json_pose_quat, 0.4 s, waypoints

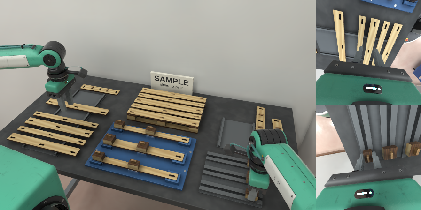R 506 -493 28, 0 0 -100, 99 11 0, 24. L 542 204 128, 0 0 -100, -99 -11 0, 34. Base. Camera -54 -440 731, 73 33 -60, 40 -91 -1
{"right": {"position": [0.506, -0.493, 0.028], "rotation": [0.001, 0.668, 0.744, 0.000], "gripper": 0.024}, "left": {"position": [0.542, 0.204, 0.128], "rotation": [0.000, -0.745, 0.667, -0.003], "gripper": 0.034}, "base": [0.000, 0.000, 0.000]}

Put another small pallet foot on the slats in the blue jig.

{"right": {"position": [0.505, -0.486, 0.060], "rotation": [0.001, 0.669, 0.744, 0.001], "gripper": 0.000}}
